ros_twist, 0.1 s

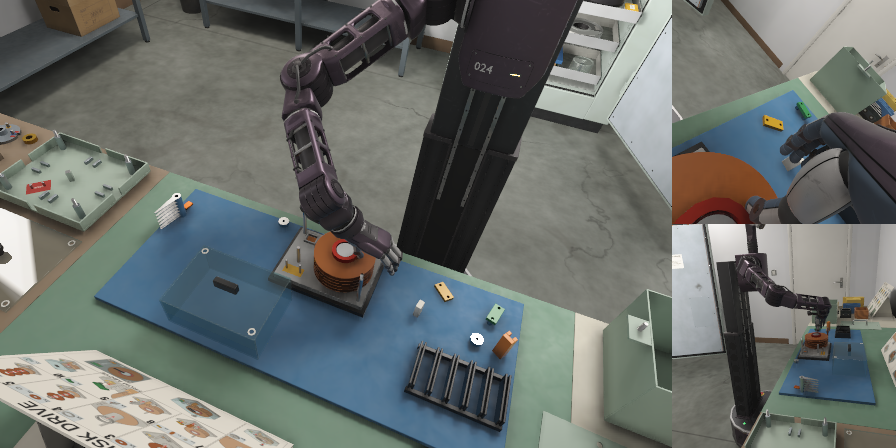R 458 -117 111, -3 4 -100, -24 97 5, 51, tips 22 15 104, 17 78 106, 4 78 105, -10 78 102, -24 79 90. Base. Camera 987 -21 799, -63 -21 -74, -37 93 5

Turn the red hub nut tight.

twist: {linear: {x: -0.020, y: -0.120, z: -0.004}, angular: {x: 0.00, y: 0.00, z: 0.00}}
gripper: {position: 0.064}
thumb: {thumb_x: -0.043, thumb_y: -0.022, thumb_z: -0.006}
index: {index_x: 0.000, index_y: 0.000, index_z: 0.000}
middle: {middle_x: 0.000, middle_y: 0.000, middle_z: 0.000}
ring: {ring_x: 0.000, ring_y: 0.000, ring_z: 0.000}
little: {little_x: 0.000, little_y: 0.000, little_z: 0.000}
cmd_vel: {linear: {x: 0.000, y: 0.000}, angular: {z: 0.00}}
